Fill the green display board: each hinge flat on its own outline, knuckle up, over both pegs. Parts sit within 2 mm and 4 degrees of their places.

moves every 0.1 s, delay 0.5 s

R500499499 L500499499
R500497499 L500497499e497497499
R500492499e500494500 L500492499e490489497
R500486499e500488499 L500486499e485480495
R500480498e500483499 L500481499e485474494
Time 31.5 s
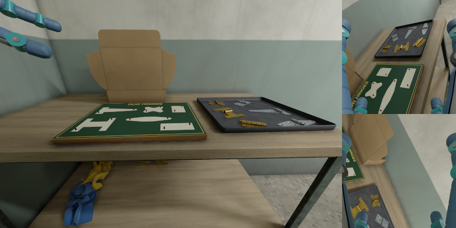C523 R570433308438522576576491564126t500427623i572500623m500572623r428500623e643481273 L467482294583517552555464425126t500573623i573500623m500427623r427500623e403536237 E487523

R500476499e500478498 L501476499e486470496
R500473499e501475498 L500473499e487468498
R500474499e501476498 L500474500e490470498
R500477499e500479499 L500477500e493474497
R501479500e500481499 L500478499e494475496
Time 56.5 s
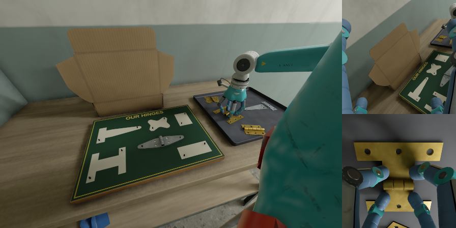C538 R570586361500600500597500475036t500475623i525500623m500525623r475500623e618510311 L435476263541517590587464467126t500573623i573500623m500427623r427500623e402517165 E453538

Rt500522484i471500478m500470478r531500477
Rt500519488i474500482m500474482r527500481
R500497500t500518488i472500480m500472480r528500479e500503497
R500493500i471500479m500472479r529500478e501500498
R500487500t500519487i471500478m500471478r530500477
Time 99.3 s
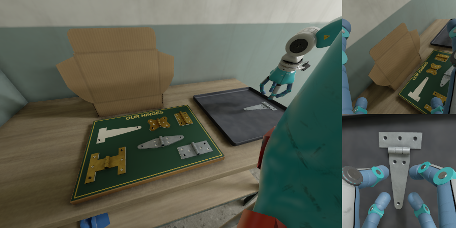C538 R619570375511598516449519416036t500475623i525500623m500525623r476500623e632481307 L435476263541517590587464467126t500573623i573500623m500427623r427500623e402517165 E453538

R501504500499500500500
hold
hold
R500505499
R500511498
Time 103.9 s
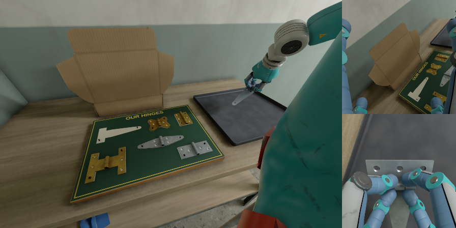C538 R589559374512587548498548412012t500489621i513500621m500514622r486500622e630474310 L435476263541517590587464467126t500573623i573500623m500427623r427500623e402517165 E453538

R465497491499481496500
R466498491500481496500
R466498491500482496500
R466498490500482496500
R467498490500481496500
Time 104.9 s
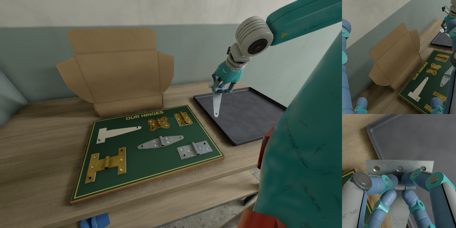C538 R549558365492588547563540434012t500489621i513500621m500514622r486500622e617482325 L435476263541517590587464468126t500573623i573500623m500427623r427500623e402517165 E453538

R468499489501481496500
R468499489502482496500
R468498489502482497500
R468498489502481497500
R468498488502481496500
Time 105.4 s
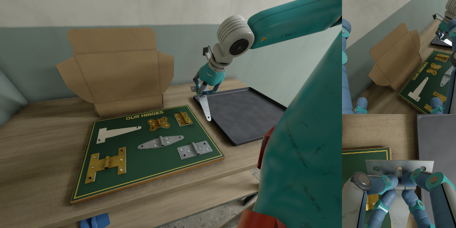C538 R531558359484589543586535461012t500489621i513500621m500514622r486500622e608491331 L435476263541517590587464468126t500573623i573500623m500427623r427500623e402517165 E453538

R467498488503481496500
R467499487503481497500
R467499487503482497500
R466499487503482497500
R465499487504481497500
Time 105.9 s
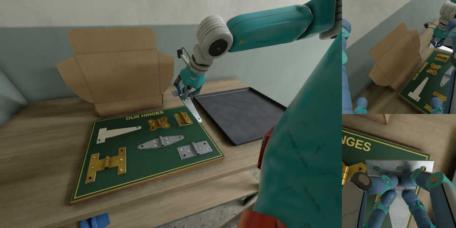C538 R514558353476589539596528495012t500489621i513500621m500514622r486500622e596499335 L435476263541517590587464468126t500573623i573500623m500427623r427500623e402517165 E453538

R465499486504481497500
R465499486504482497500
R463499485504482497500
R462500485504481497500
R461501484503481496500
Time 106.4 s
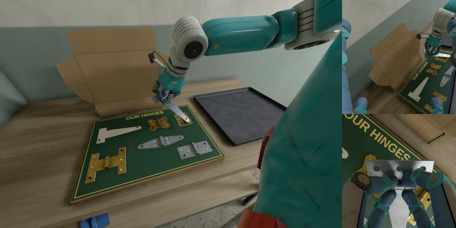C538 R495559346469588535593521530012t500489621i513500621m500514622r486500622e581505339 L435476263541517590587464468126t500573623i573500623m500427623r427500623e402517165 E453538

R461502484502482495500
R463504485499484492500
R466506486496486489500
R470508488495488487500
R473511490494490485500
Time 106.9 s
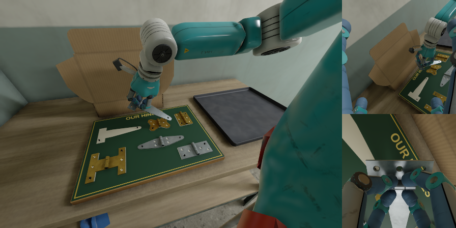C538 R474559338463588529578512562012t500489621i513500621m500514622r486500622e562508340 L435476263541517590587464468126t500573623i573500623m500427623r427500623e402517165 E453538

R476513491493491485500
R479514492493491485500
R483517494493492485500
R486519495494493486500
R492518496496495491500
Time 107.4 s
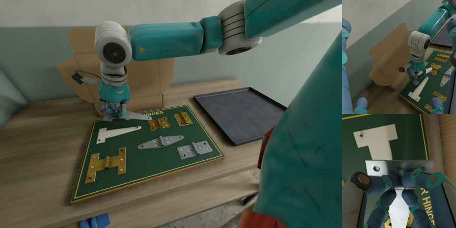C538 R455565330477596514559502581012t500489621i513500621m500514622r486500622e537507337 L435476263540517590587464468126t500573623i573500623m500427623r427500623e402517165 E453538

R497514498498498495500
R500507501
R501501500
hold
hold
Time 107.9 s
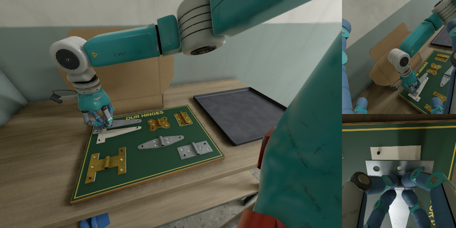C538 R446574327500600501547499588012t500489621i513500621m500514622r486500622e516506326 L435476263540517590587464468126t500573623i573500623m500427623r427500623e402517164 E453538

R501501500
R500504500
R500505499
R500504499501500499500
R501504499
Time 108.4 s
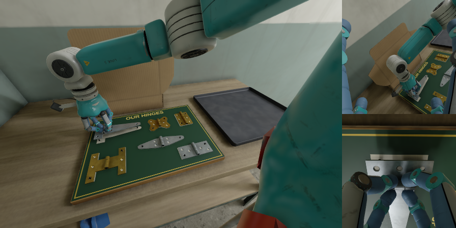C538 R446577327503600500546499589012t500489621i513500621m500514622r486500622e515506325 L435476263541517590587464467126t500573623i573500623m500427623r427500623e402517165 E453538

R501503499
R501503500
R500503500
hold
hold
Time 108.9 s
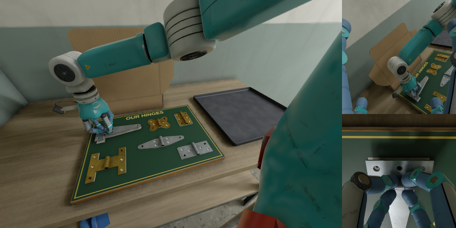C538 R446580327504600501547498588012t500489621i513500621m500514622r486500622e514507323 L435476263541517590587464467126t500573623i573500623m500427623r427500623e402517164 E453538

hold
Rt500518488i472500479m500471479r529500479
Rt500508495i484500491m500483490r517500490
Rt500496501i500500499m500500499r500500499
R501500500t500491502i507500501m500506501r494500501
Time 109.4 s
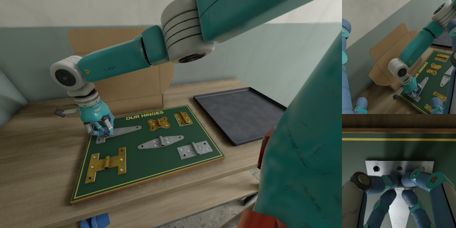C538 R446582327504600501547498588012t500489621i513500621m500514622r486500622e513508322 L435476263541517590587464467126t500573623i573500623m500427623r427500623e402517165 E453538

Rt500490503i508500502m500507502r492500502
Rt500491502i508500502m500508502r492500502
R501495499500500501500t500489502i510500502m500508501r492500501
R501489499t500489501i510500501m500507500r495500500
R501481499502500505500t500496501i505500501m500504500
R502474499505500511500t500501500i500500499m500501500r499500500
R505471498507500515500t500503500i498500500
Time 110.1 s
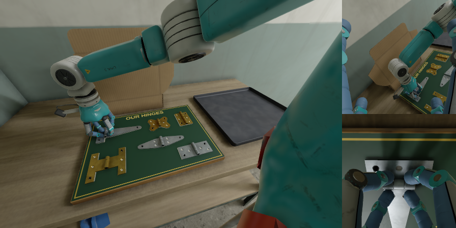C538 R446582327504600501547498588025t500481622i519500622m500520623r480500623e513508322 L435476263541517590587464467126t500573623i573500623m500427623r427500623e402517165 E453538

R507468497507500516500
R514467493506500513500i499500500
R523466488503500508500
R527468485501499504500e527495514
R526473487
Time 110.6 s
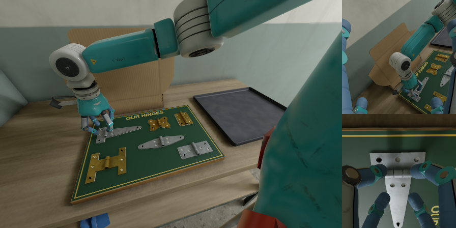C538 R447570326486599509547499588038t500474624i526500623m500525623r475500623e523506331 L435476263541517590587464467126t500573623i573500623m500427623r427500623e402517164 E453538

R521479489
R516484491499500500500
R511489494
hold
hold
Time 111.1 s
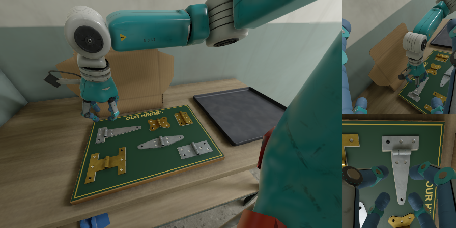C538 R457555321475596513546500589037t500475624i525500623m500525623r475500623e538502340 L435476263541517590587464467126t500573623i573500623m500427623r427500623e402517165 E453538

hold
hold
hold
hold
hold
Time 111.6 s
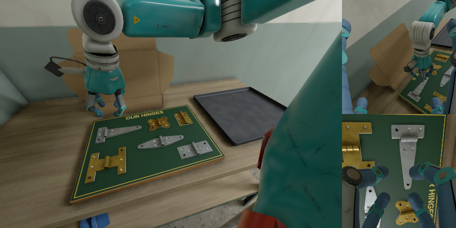C538 R462551319475596512547501589037t500475624i525500623m500525623r475500623e541500342 L435476263541517590587464467126t500573623i573500623m500427623r427500623e402517165 E453538

hold
hold
hold
hold
hold
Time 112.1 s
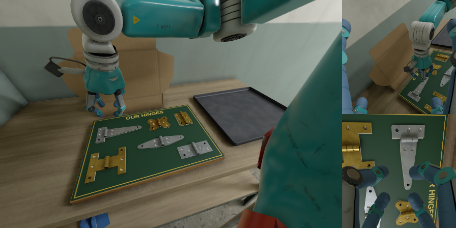C538 R462551319475596512546501589037t500475624i525500623m500525623r475500623e541500342 L435476263541517590587464467126t500573623i573500623m500427623r427500623e402517165 E453538

hold
hold
hold
hold
hold
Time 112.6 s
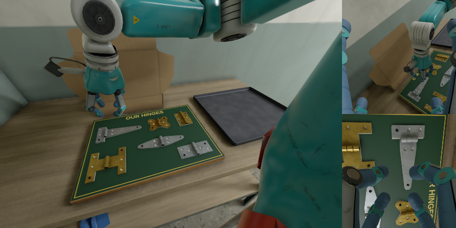C538 R462551319475596512546501589037t500475624i525500623m500525623r475500623e541500342 L435476263541517590587464467126t500573623i573500623m500427623r427500623e402517165 E453538

done
